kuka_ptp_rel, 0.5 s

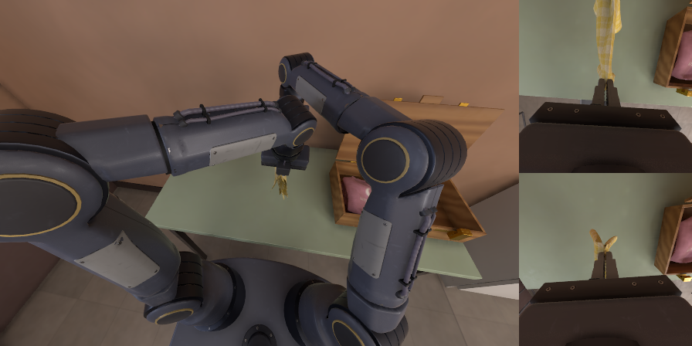R joints -37 42 -11 59 -12 86 30, 527 -7 251, 6 0 -100, -1 -100 0, 2. L joints -62 18 -17 99 -22 68 52, 376 -4 250, 27 0 -96, 0 -100 0, 4. Torso joints 424. Base. Camera 47 12 651, 61 9 -79, 15 -99 0

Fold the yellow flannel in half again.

R: PTP_REL {A1 -0.02, A2 0.01, A3 0.01, A4 -0.32, A5 0.00, A6 0.32, A7 -0.03}
R: GRIP(4.2)
L: PTP_REL {A1 -0.06, A2 -0.15, A3 0.07, A4 -0.19, A5 -0.01, A6 0.36, A7 -0.01}
L: GRIP(5.2)
